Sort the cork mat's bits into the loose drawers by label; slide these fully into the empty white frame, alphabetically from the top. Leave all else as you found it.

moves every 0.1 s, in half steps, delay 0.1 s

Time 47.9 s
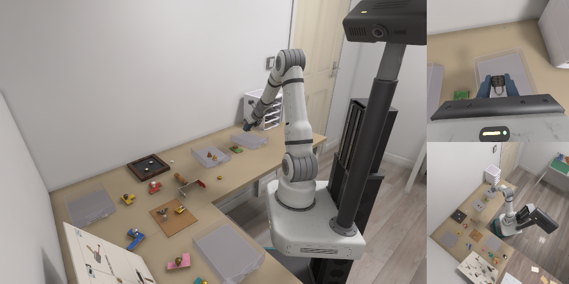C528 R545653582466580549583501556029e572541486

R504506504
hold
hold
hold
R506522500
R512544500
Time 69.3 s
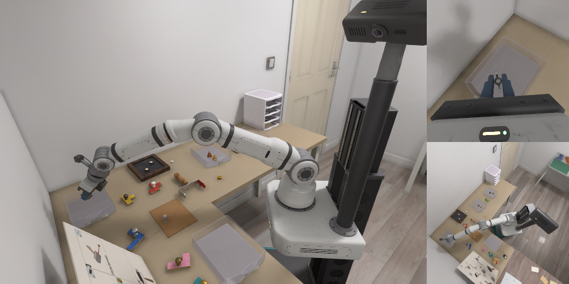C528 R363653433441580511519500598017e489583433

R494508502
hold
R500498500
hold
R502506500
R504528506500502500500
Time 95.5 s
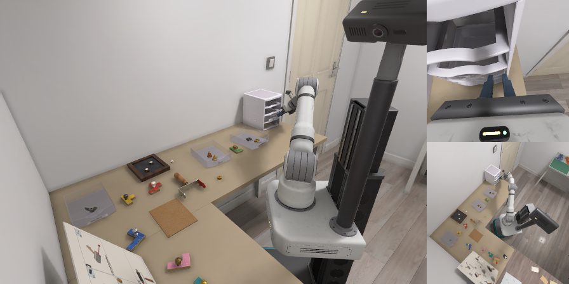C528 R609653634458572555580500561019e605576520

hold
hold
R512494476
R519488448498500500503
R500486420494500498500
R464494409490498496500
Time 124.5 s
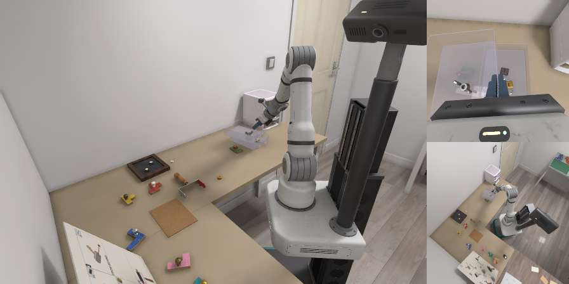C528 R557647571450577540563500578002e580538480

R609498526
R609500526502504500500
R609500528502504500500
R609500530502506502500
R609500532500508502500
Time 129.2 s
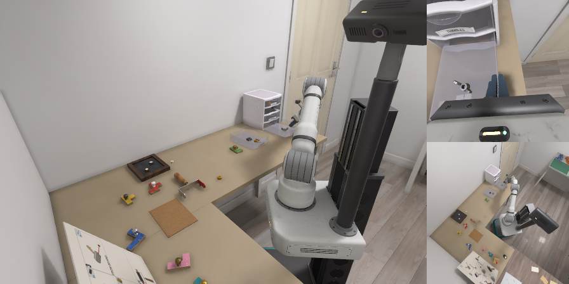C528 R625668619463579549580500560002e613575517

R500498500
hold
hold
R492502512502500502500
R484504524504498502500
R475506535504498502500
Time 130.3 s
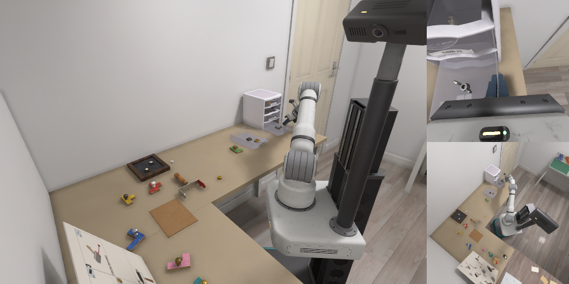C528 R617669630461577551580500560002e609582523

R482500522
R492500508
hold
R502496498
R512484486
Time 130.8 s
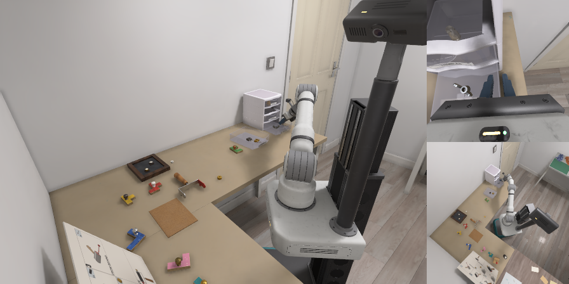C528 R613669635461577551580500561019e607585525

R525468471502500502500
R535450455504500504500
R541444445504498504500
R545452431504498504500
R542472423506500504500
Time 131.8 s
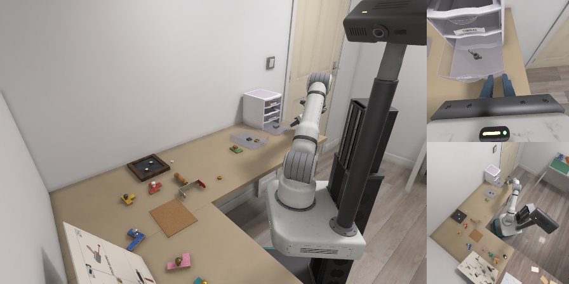C528 R626664613458571556579500561019e615569511

R459512549
R461502551
R461500551
R461500549
R463500549
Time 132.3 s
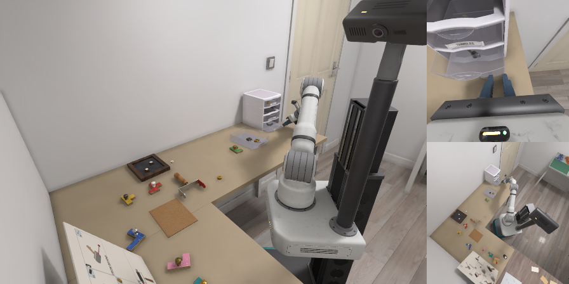C528 R616667625458572555579500561019e610576518

R465498545
R469500541
R477498530
R486500518
R494498508
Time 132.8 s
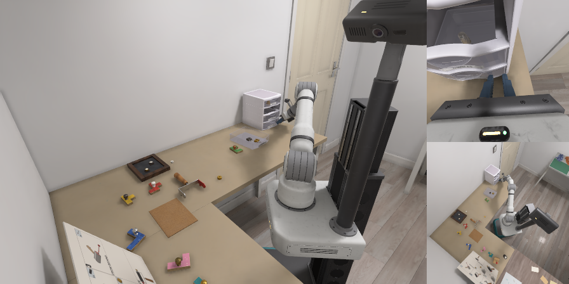C528 R608667635458572555579500561019e606582524

hold
hold
hold
R513492474
R521482446498498500503
R504470420496496498500
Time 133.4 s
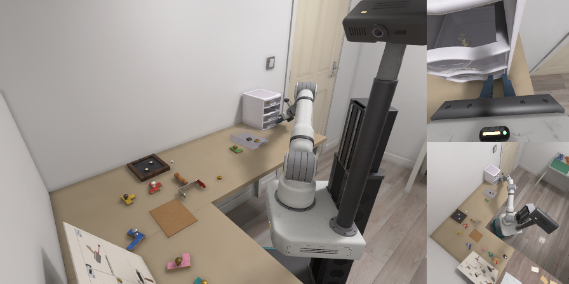C528 R608667634458572555579500561019e606581523

R468468409492494496500
R432466411492492496500
R416466416494492496500
R408470424496494498500
R404472426498494498500
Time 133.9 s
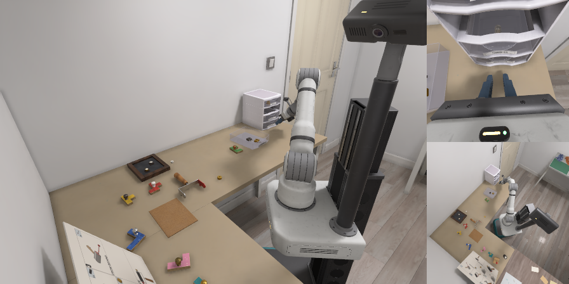C528 R602660615457575551577501564022e600562511

R404472426498494498500
R407476428498494500500
R415484434498494500500
R427496442
R443510463498496498500
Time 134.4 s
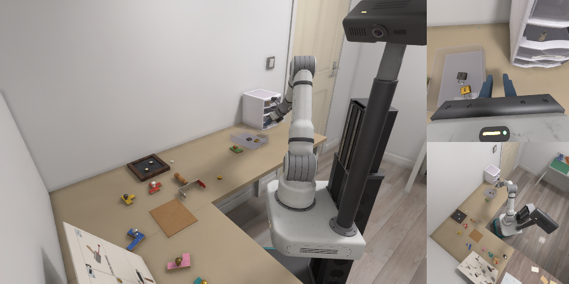C528 R576653595456576548574500568022e588548497

R460520483
R480518496
hold
R500500500
hold
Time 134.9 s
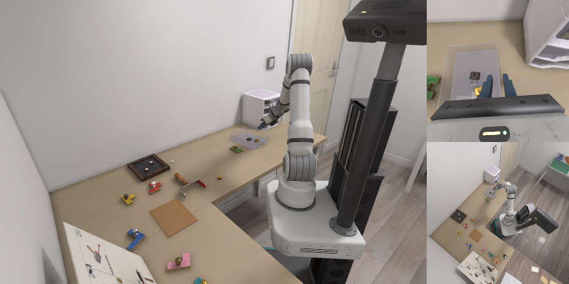C528 R568656590456577546572500569022e585546496

hold
hold
R496520504
R492544508
R490558510
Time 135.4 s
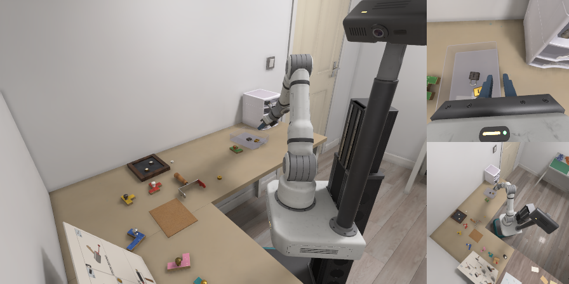C528 R567658590456577546572500569022e585547497

R492556508
R496546506
R498536504
R498520502
hold
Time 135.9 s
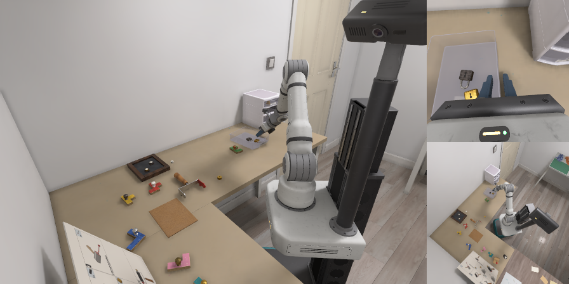C528 R566670592456577546572500569022e585553505

hold
R500500500500500500478
hold
hold
hold
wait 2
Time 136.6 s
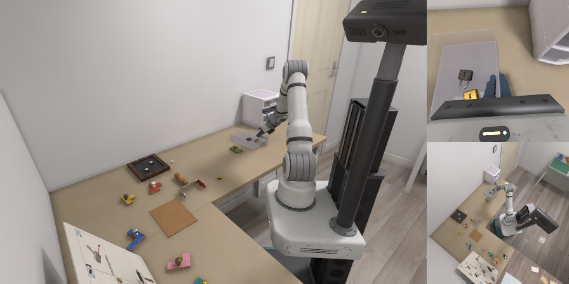C528 R565670592456577546572500569008e585554506

hold
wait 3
R500486498
R500472500
R500456500
R500446500
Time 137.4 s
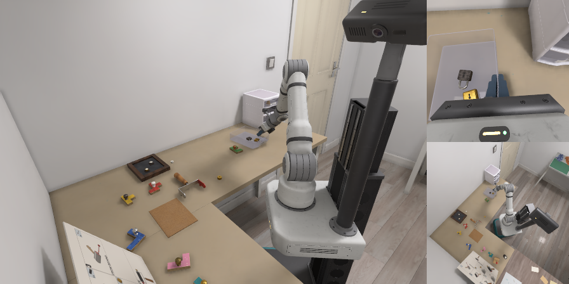C528 R565668592456577546572500569002e584553504

R500444498
R500452498
R500472500
hold
hold
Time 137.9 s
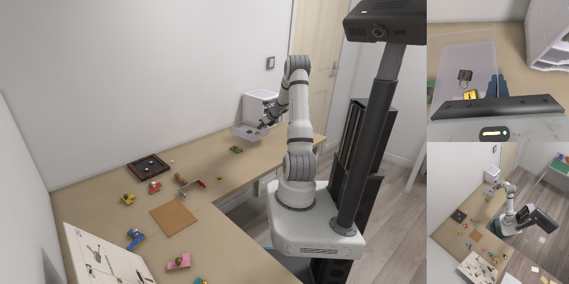C528 R566657592456577546572500569002e584548497

hold
R518496494500498502500
R538492489500494502500
R560488483498492502500
R572486479498490502500
R585484474500488500500
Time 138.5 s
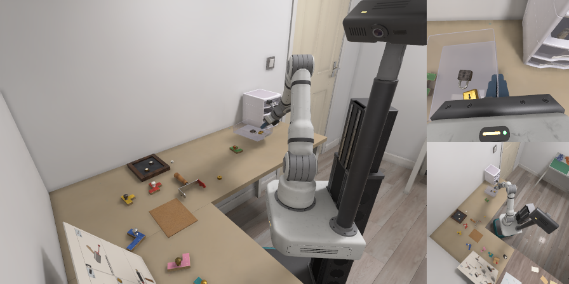C528 R572655590454577545570500571002e587547497

R595482472500486500500
R601480474500490500500
R604480480500494502500
R604478496
R604478512500504500500
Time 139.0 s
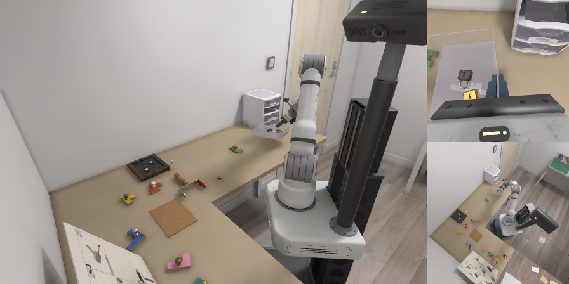C528 R596651584450576540563500578002e598547493

R599478532500512500500
R595476544502518502500
R593474554502520504500
R589474558504522504500
R579476556506522504500
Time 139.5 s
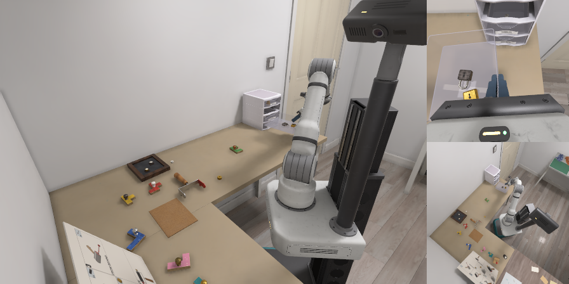C528 R621645592453575546570501571002e609553496

R567480551506520504500
R539492551506514506500
R513504550506510506500
R491512542506504504500
R483510532504502502500
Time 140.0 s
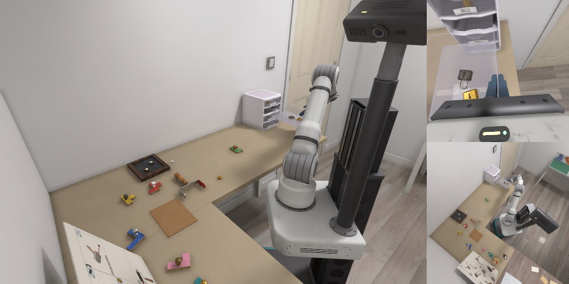C528 R635642604457572555579501561002e615560502

R488506516502500502500
R494500506
hold
hold
hold
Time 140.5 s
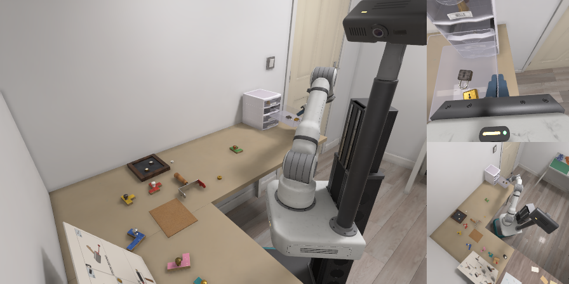C528 R632644609457570557580501560002e615562504

R490500510
R482500518
R480502522
R484500518
R488500516
R490498514
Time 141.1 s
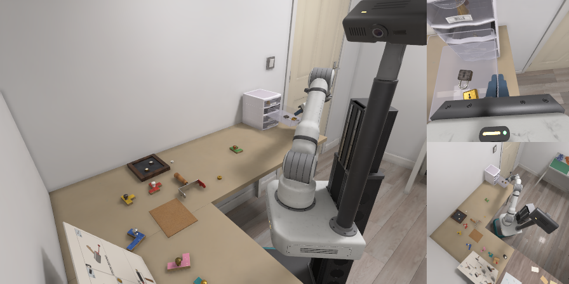C528 R629644613457570557580501560002e614563506

R494498510
R494500506
R496502504
R498504502
hold
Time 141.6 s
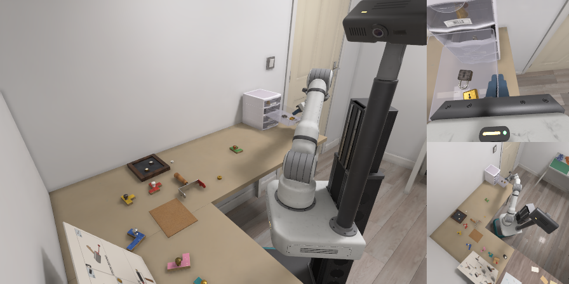C528 R627645616457570557580500560002e613564508

R498502502498502500500
R496498504496502498500
R494494506494500496500
R492490508494500496500
R490492512494500496500
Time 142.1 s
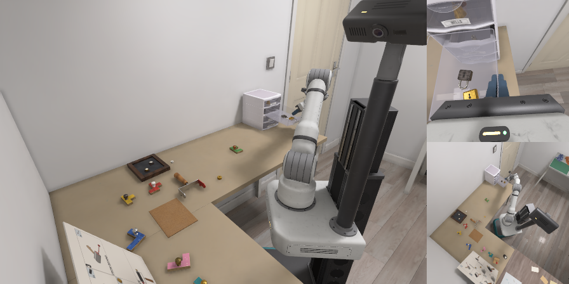C528 R627645617458572556581500559002e612564508

R488492514
R488492516496500498500
hold
hold
R500498500
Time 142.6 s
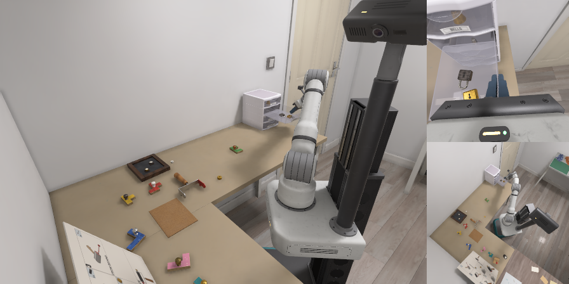C528 R624643620461575553581500559002e610565510

hold
hold
R492498512498498500500
R484496524496498498500
R475496535
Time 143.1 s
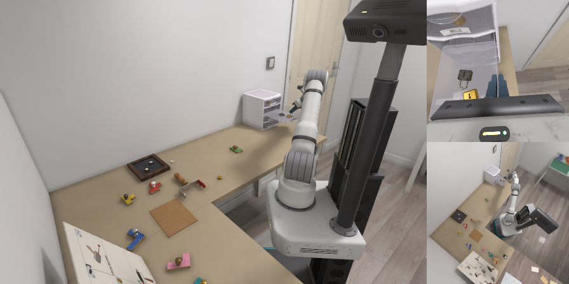C528 R623643621460575553580500560002e610566511

R471494537498500498500
R469496539
R467496541
R469500541
R471500537500500500517
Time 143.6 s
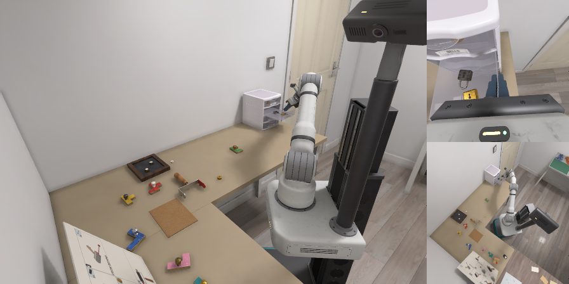C528 R616642631462577551580500560002e607571517

R482500522
R492498508
hold
hold
hold
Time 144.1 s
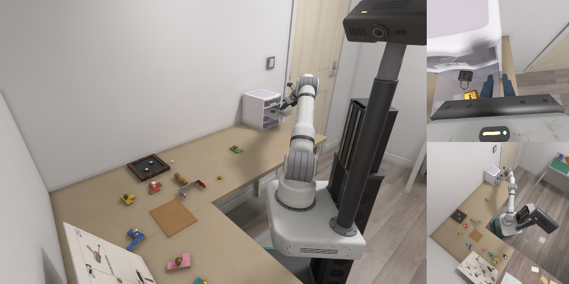C528 R613642635462577551580500560019e605575520

R502498498
R512484486
R523468470502500502500
R535448455
R539442443504498502500
R543450433506498504500
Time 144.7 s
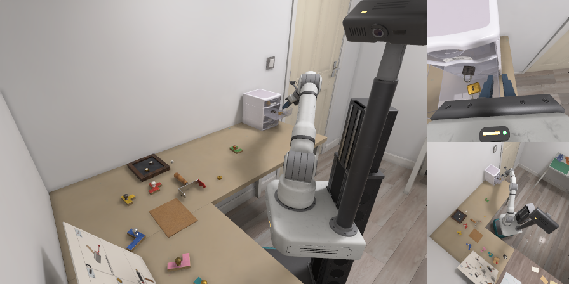C528 R617637630461576552580500560019e607570515

R542470423506498504500
R534510427504500504500
R517544440
R494558480500500502500
R476546518
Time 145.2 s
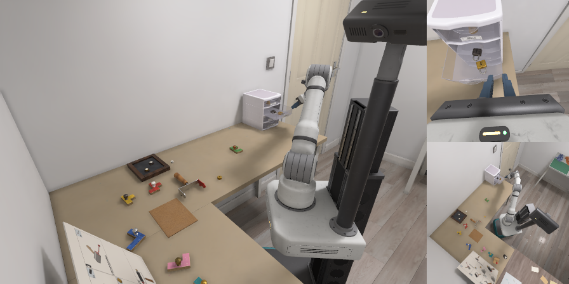C528 R626634613458572555580500560019e610559503

R463526541
R461510549
R461500551
R461500551
R461500549
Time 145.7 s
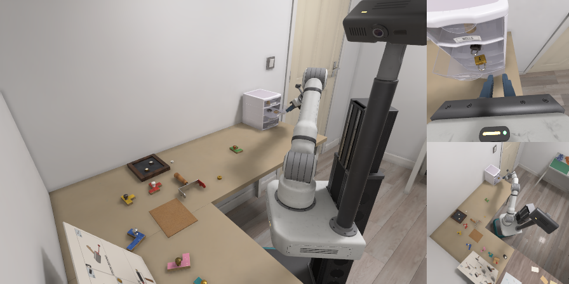C528 R619640620458572555580500561019e608564510

R463500549
R465500547
R469500541
R475500529
R486500518
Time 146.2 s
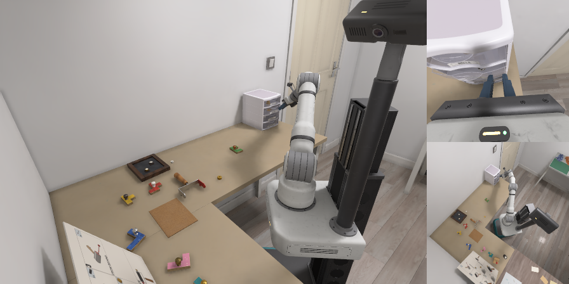C528 R609640633458573555580500561019e604571517

hold
hold
hold
R514492482
R529482463502500502540
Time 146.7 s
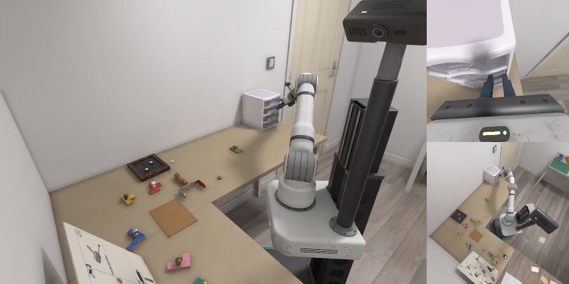C528 R607640635458572555580500560019e603572518

R539464449506500504540
R537456451510500508540
R529456461512500508540
R523464470510500508540
R512478484506500504540
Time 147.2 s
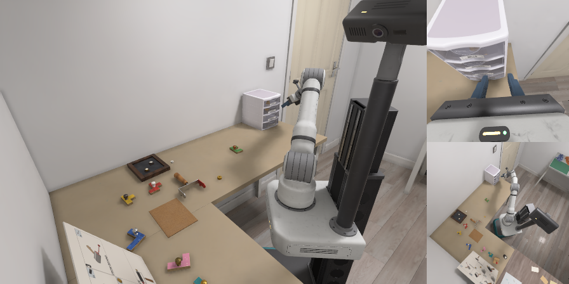C528 R615632625455567559580500560048e607563509

R504492494502500502540
R498500500500500500540
R498500500500500500535
hold
hold
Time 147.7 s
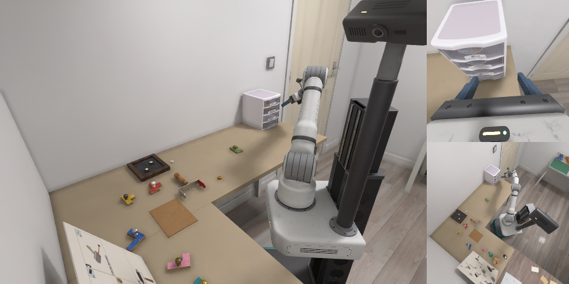C528 R616630623454565561580500560093e607561507

hold
hold
hold
hold
hold
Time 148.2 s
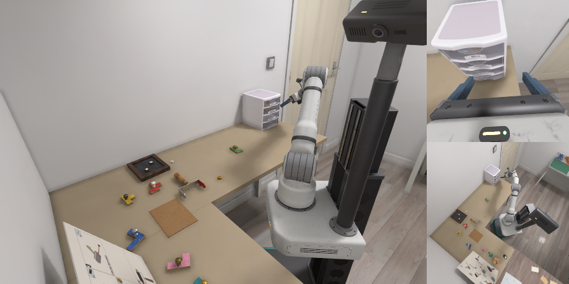C528 R616630623454564561580500560110e607561507

hold
hold
hold
hold
hold
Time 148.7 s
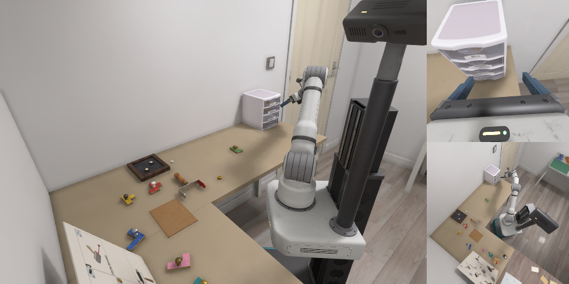C528 R616630623454564561580500560110e607561507

done
